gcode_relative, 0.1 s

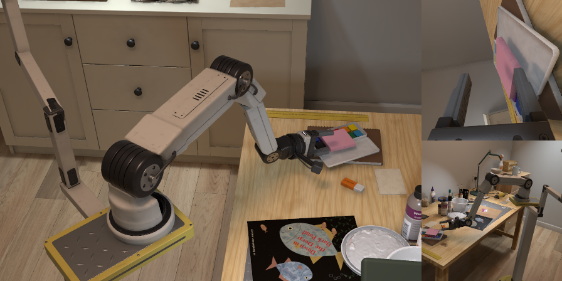R 737 90 73, 95 -19 -26, -27 -5 -96, 48. Camera -288 -844 1209, 44 64 -63, 80 -60 -5

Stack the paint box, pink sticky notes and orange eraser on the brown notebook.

G91 G1 X-1.7 Y-7.9 Z3.3 A-5.6 B3.6 C-2.6 S47.9
